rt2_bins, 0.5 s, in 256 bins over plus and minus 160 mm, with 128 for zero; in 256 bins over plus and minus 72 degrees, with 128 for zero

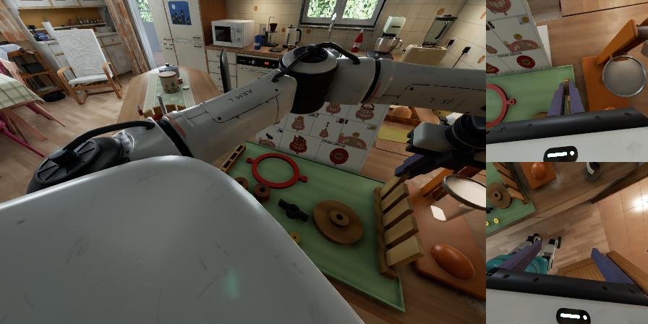R 330 -280 347, 0 0 -100, 0 -100 0, 128. L 646 95 136, 32 19 -93, 52 -86 0, 11. Base. Head 58 44. Camera 114 69 471, 38 61 -70, 85 -53 0

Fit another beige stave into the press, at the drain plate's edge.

0 128 128 128 128 128 128 0 96 176 150 129 128 137 255 128 128 128 128 128
